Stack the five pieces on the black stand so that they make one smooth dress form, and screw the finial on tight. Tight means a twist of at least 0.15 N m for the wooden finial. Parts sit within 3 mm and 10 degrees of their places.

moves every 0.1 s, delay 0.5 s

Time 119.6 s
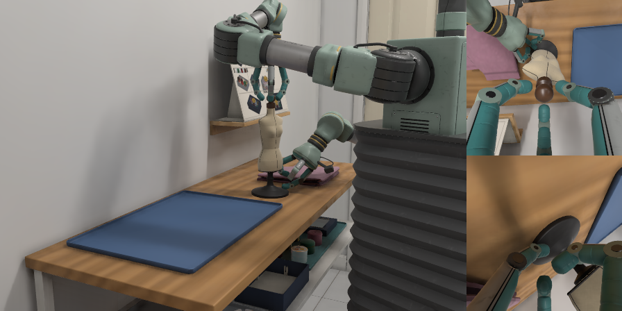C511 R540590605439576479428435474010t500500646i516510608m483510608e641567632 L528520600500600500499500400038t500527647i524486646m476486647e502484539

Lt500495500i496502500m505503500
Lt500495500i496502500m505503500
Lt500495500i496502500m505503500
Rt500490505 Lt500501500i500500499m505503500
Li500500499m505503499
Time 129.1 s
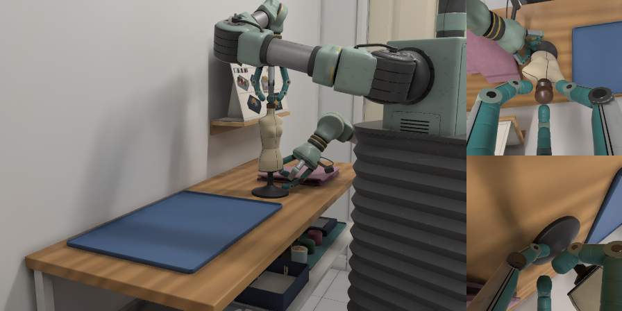C511 R540590605439576479428435474010t500500646i516510608m483510608e641567632 L528520600500600499497500400038t500527647i523486646m476486647e502483539

Lm509505500
Lt500495500m504503500
Lt500495500i496502500m504503500
Lt500495500i496502500m501501500
Lt500499500i499500500
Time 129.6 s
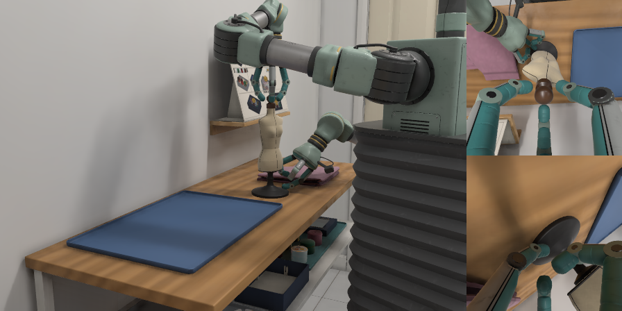C511 R540590605439576479428435474010t500500646i516510608m483510608e641567632 L528520600500600499500499400036t500526647i522487646m477487647e502483539

Lt500495497i494504497m508504496
Lt500491495i489506494m513507493
Li489507494
Li489506494m512508493
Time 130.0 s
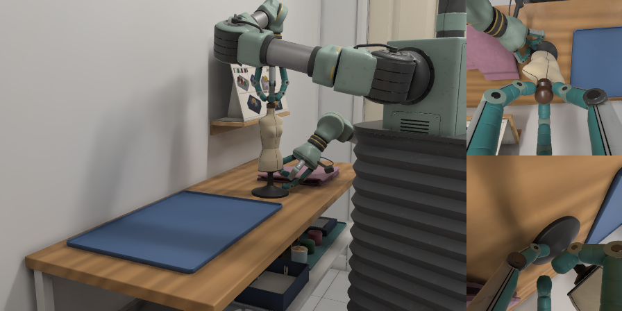C511 R540590605439576479428435474010t500500646i516510608m483510608e641567632 L528520600500600499500499400025t500520647i518489646m483490647e502483539

Lt500490495i487507493m514509492
Lt500489495i486508493m515509492
Li485508492m516509491
Lt500488495i485509492m517510491
L501498499500502500500t500488494i484509491m517510490
L501498500500515500500t500487494
L501497500500532500500m518510490
L500497500500550500500
L500498500500563500500i483510490m518511489
L500498500500570500500
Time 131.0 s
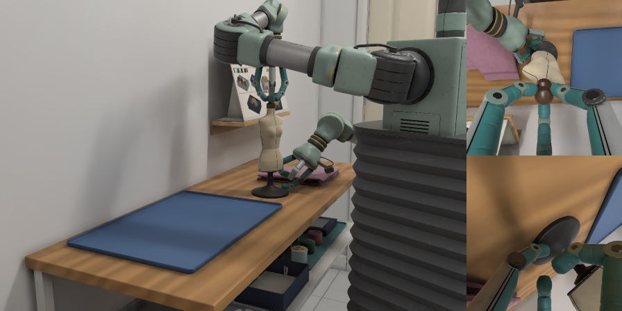C511 R540590605439576479428435474010t500500646i516510608m483510608e641567632 L528521600500600499500499400021t500518646i516491645m484491646e502483539

L500498500500573500500t500486493i482510489m519511488
L500498500500573500500e502490498
L500498500500574500500
L500498501500574500500
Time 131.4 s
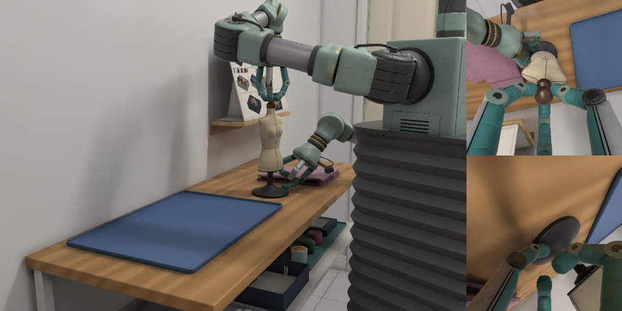C511 R540590605439576479428435474010t500500646i516510608m483510608e641567632 L528521600500600499474499403021t500518646i516491645m484491646e502482539

L500498501500574500500i481511489m520512488
L501497501501574500500t500486493
L501497501500574500500
L501497500500574500500
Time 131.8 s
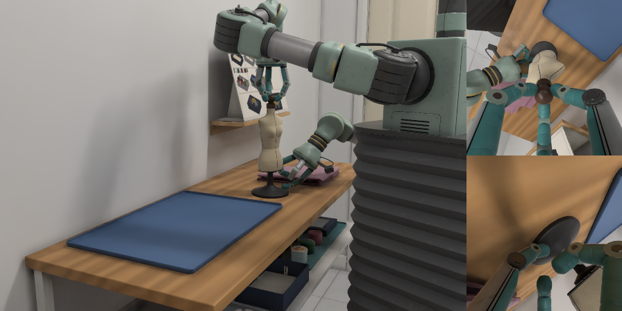C511 R540590605439576479428435474010t500500646i516510608m483510608e641567632 L528521600500600499410499457021t500518646i516490645m485491646e503477537

Rt500491505 L501497500500574500500
L501497500501574500500
L502498500501574500500
L502498500501574500500
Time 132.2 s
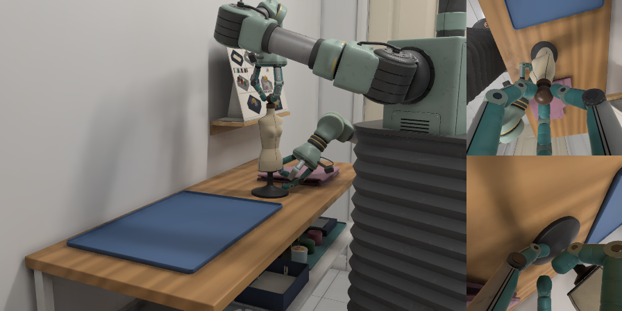C511 R540590605439576479428435474010t500500646i516510608m483510608e641567632 L527521601499600499403500526021t500518645i516490645m485491646e503474536

Rt500490505 L502498500500574500500
L503498500500575500500
L503498500500575500500
L503498500500575500500i483512489m521510488
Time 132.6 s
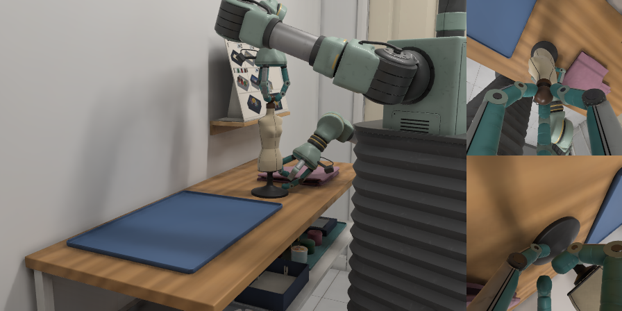C511 R540590605439576479428435474010t500501646i516510608m483510608e641567632 L527521601500600500452500588021t500518645i516490645m484491646e504471536

Rt500489505 L503498499500574500500
L502498499500574500500
L502498499500574500500
L502498499500573500500
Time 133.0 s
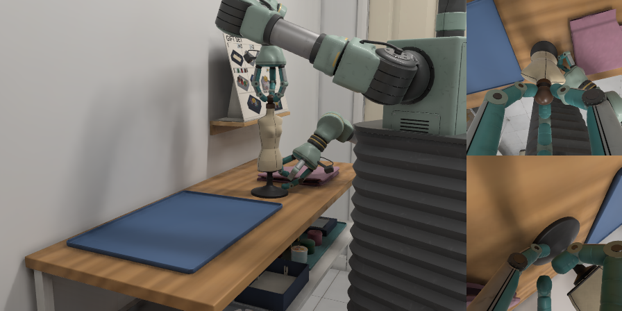C511 R540590605439576479428435474010t500501647i516510608m483510608e641567632 L528521601500600500530500596021t500518645i516490645m484492646e505468535

L502498499500571500500i484514489m522508488
L502498498500567500500
L501498499500560500500t500487494i485516489m523506488
Rt500488504 L501498499500550500500
